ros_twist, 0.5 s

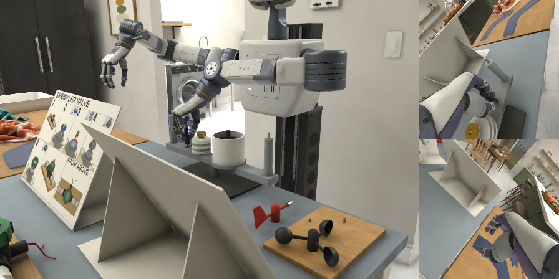R 520 -375 253, 0 0 -100, 98 17 0, 37, tips 15 21 124, 24 73 125, 7 73 125, -10 40 66, -22 39 59. L 481 -11 114, -1 0 -100, -74 67 0, 8, tips 16 -35 124, 24 -58 126, 6 -57 125, -10 -43 56, -22 -42 51. Camera 1124 820 417, -63 -72 -29, -74 67 -3

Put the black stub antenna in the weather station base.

right_twist: {linear: {x: 0.000, y: 0.000, z: 0.000}, angular: {x: 0.00, y: 0.00, z: 0.00}}
right_gripper: {position: 0.038}
right_thumb: {thumb_x: 0.000, thumb_y: 0.000, thumb_z: 0.000}
right_index: {index_x: 0.000, index_y: 0.000, index_z: 0.000}
right_middle: {middle_x: 0.000, middle_y: 0.000, middle_z: 0.000}
right_ring: {ring_x: 0.000, ring_y: 0.000, ring_z: 0.000}
right_little: {little_x: 0.000, little_y: 0.000, little_z: 0.000}
left_twist: {linear: {x: 0.000, y: 0.000, z: 0.000}, angular: {x: 0.00, y: -0.01, z: -1.51}}
left_gripper: {position: 0.000}
left_thumb: {thumb_x: 0.000, thumb_y: 0.000, thumb_z: 0.000}
left_index: {index_x: 0.000, index_y: 0.000, index_z: 0.000}
left_middle: {middle_x: 0.000, middle_y: 0.000, middle_z: 0.000}
left_ring: {ring_x: 0.000, ring_y: 0.000, ring_z: 0.000}
left_little: {little_x: 0.000, little_y: 0.000, little_z: 0.000}
